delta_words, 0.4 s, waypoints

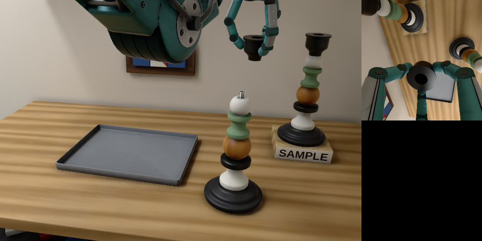R 156 119 671, 6 98 20, -72 18 -67, 44, tips 0 -30 152, 28 16 152, -26 15 152. Base. Camera 1249, 0 40 92, 100 -1 0

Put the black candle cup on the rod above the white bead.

R left 1 close 15t500511496i486492494m514492494 B444500500
